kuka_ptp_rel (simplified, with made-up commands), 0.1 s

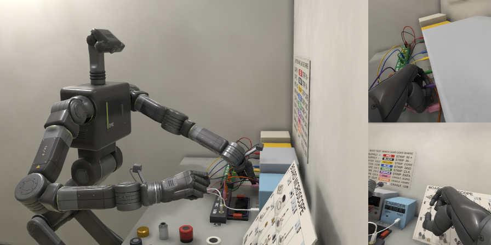R joints 15 53 -8 91 -49 26 131, 562 -333 938, 54 64 -54, 71 0 71, 10, tips 18 29 107, 18 64 108, 7 44 74, -10 40 66, -22 39 59. L joints 75 -21 -75 3 23 -86 145, 648 115 786, 40 13 -91, 24 -97 -4, 0, tips 14 -37 105, 18 -57 108, 6 -45 62, -10 -43 56, -22 -42 51. Torso joints 264. Base. Camera 836 -1212 1339, -34 92 -21, 94 34 -5

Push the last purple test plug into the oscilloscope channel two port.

R: GRIP(9.8)
L: PTP_REL {A1 0.12, A2 -0.54, A3 0.03, A4 -1.27, A5 0.02, A6 0.67, A7 -0.25}
